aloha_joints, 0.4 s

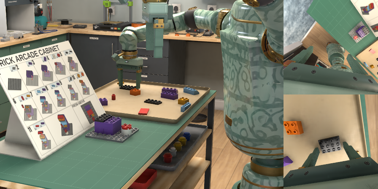R joints 105 86 -113 84 -113 87 -78, 404 -590 20, 0 0 -100, 78 -63 0, 78. L joints 142 44 -110 104 160 -116 94, 446 216 306, 0 0 -100, 0 -100 0, 110. Torso joints 290. Base. Camera 664 1408 499, -15 -96 -25, -99 15 1
[2.485, 0.765, -1.918, 1.807, 2.796, -2.019, 1.639, 1.00, 1.829, 1.492, -1.968, 1.462, -1.970, 1.514, -1.369, 0.71, 0.290, 0.000, 0.000, 0.000]

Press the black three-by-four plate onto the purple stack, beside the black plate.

[2.485, 0.765, -1.919, 1.807, 2.796, -2.019, 1.639, 1.00, 1.824, 1.492, -1.969, 1.460, -1.966, 1.505, -1.368, 0.71, 0.290, 0.000, 0.000, 0.000]
